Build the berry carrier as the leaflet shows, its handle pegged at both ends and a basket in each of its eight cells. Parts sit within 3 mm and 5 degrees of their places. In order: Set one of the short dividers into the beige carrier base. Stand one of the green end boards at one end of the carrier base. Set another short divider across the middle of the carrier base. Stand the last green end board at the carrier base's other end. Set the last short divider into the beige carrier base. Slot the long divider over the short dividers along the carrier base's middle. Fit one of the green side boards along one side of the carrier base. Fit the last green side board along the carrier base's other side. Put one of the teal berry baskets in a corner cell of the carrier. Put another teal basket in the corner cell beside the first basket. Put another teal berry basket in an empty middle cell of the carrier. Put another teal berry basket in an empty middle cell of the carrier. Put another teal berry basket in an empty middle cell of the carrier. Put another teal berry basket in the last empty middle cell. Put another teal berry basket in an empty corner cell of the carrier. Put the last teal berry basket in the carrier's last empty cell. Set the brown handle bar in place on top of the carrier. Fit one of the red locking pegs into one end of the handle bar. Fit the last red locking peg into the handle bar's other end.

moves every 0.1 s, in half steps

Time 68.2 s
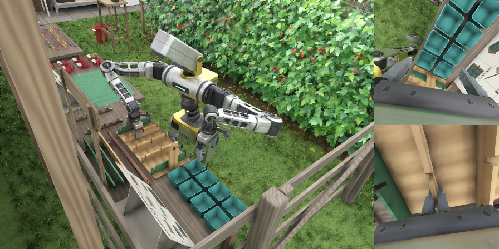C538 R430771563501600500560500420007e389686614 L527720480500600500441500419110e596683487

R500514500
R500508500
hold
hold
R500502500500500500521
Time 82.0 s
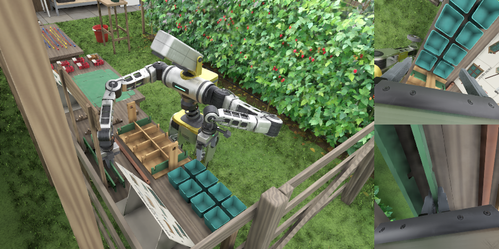C538 R404773503500600500581500559008e404694571 L527720480500600500441500419110e596684487

R500460500
R506440505
R517428511
R534422522
R549422535
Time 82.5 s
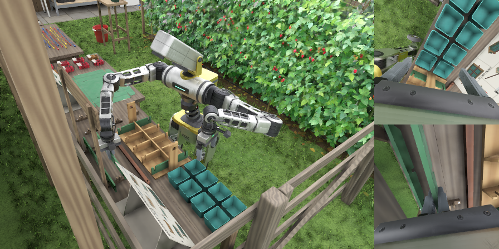C538 R408756506500600500581500559008e401684576 L527720479500600500441500419110e596684487

R560426541
R565432543e493448525
R569438546
R572440548
R575444551
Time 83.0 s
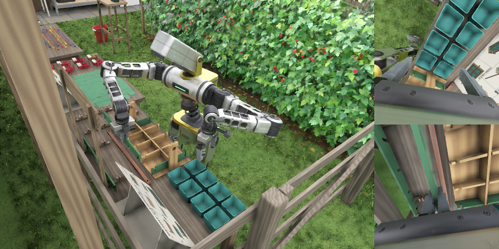C538 R426738518500600499581501559008e398671583 L527720480500600500441500419110e596684487

R576448552
R576452552
R578456553
R582462554
R584468555e518462494
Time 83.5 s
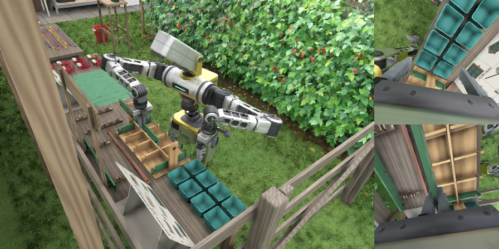C538 R448725533500600499581501559008e400662586 L527720480500600500441500419110e596684487

R585476557
R585484557
R585500557501498498500
R584518555
R572544548
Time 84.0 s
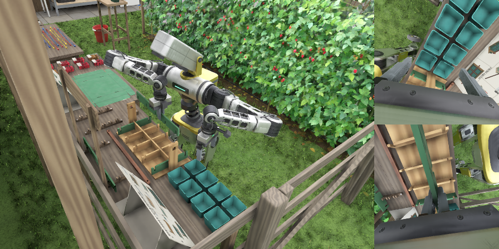C538 R469722547500600500580500560008e408654579 L527720480500600500441500419110e596684487

R559568538e541504443
R540588527
R521596515
R509596505
R502590501
